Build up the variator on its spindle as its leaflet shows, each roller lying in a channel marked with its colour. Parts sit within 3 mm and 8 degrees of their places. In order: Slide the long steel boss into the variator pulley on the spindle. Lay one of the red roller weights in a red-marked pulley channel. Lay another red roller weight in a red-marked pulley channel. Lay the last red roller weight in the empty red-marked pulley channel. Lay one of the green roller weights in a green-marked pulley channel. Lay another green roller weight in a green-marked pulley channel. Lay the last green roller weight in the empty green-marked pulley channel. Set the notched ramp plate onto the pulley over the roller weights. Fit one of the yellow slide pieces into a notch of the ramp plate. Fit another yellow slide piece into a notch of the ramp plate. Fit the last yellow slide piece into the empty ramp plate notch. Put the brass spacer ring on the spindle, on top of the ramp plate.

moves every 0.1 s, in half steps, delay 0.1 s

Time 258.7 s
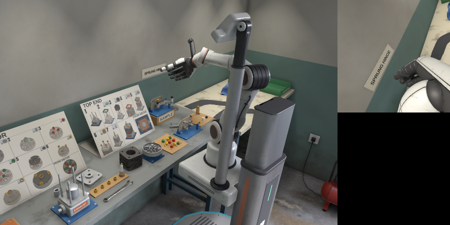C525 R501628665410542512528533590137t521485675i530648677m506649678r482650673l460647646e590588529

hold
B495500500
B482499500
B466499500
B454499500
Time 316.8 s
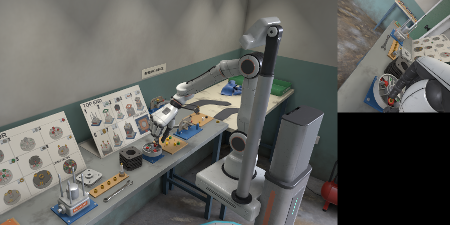C525 R499698579487599504431494428009t521545677i522588678m508562604r486559592l470555584e593581547

R508500503496510482500i501500500r500499501
Rm499500501r500499501
hold
hold
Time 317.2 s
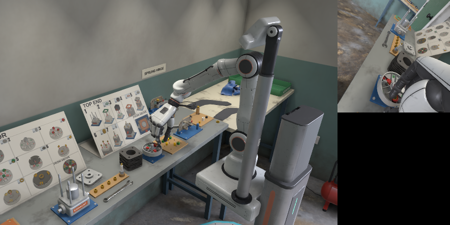C525 R501699580498600502426500432009t521545677i523588678m508562605r486557593l470555584e591581548

R498508500
R492516501
R492516501m499500500
R496508502
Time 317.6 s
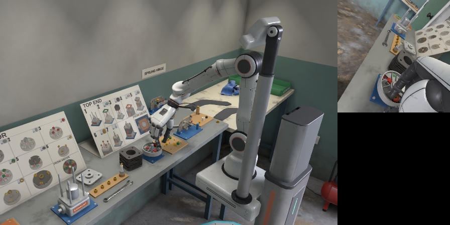C525 R499701580498600502426500432009t521545677i523588678m507562606r486557593l470555584e589581550

R498504502
R498504502i500501500
R498502502i501501500
R498502500
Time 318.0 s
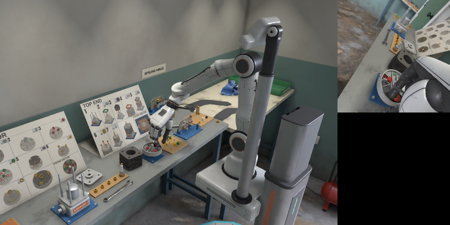C525 R499702580498600502426500432009t521545677i524587678m507562606r486557593l470555584e588581550

R500502500i500502501m499500500
R500502502i498503501
R500500502i498504501
R500498500
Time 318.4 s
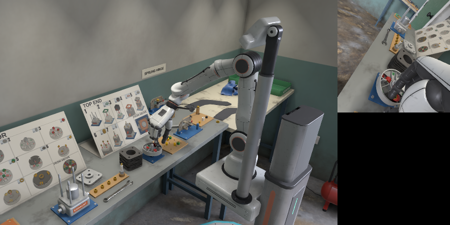C525 R498702581498600502426500432008t521545677i524586678m506562606r486557593l470555584e588581551

R506490495i499504501m499500500
R513484493m498500500
R513484493i501501500
R510488497i503500500m498499500
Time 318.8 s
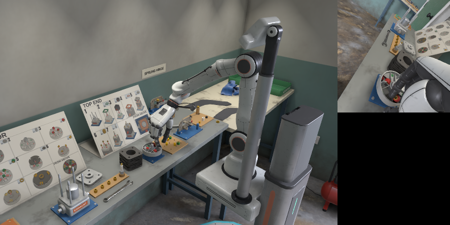C525 R499700580498600502426500432010t521545677i524588679m505563606r486557593l470555584e590581549

hold
R502498500i502501500m498499499
hold
R502498500i501501500m498500499
hold
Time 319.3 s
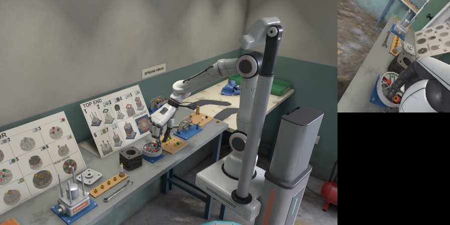C525 R500699579498600502426500432009t521545677i529587678m503562606r486557594l470555584e591581548

Ri501501500m498500500
hold
hold
R502500502
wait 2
R502498500
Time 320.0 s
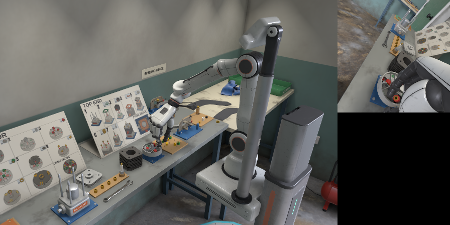C525 R500699579498600502426500432009t521545677i530587678m502562606r486557594l470555584e591581548

Ri498502500m494499498
Ri497502500m495499498
Ri496502500
Ri495502501m497499497
Rm498499497
Ri495502500
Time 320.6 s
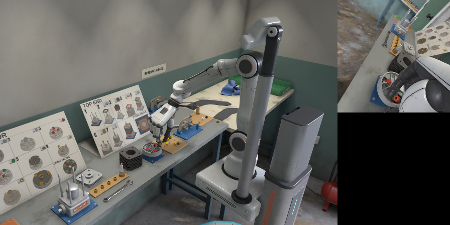C525 R500699579498600502426500432007t521545677i528586678m500560604r485557593l470555584e591581548

Rm499499497
hold
Ri496503501m499500497
Rm500500497
Ri496502500
Rm500500497
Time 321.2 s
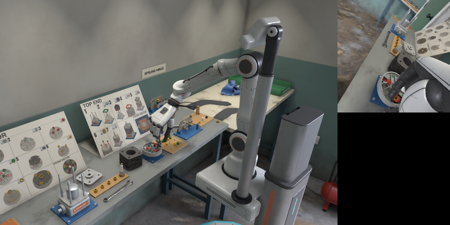C525 R500699579498600502426500432007t521545677i525586678m502558599r486557593l470555584e591581548

Rm501500497
R496502502500494500500
R487510509500482500500m501500498
R483514510500480500500m501500498
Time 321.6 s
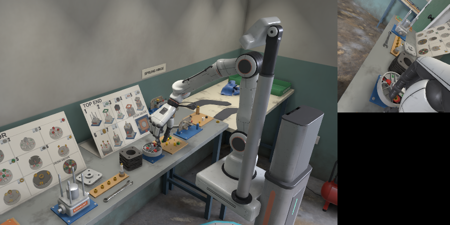C525 R499700580498600502429500430007t521545677i523587678m504558596r486557593l470555584e590581549

R489512507m501500498
R496506502m501500498
R498504500500500502500i499501500m501500498
R498504500m501499498
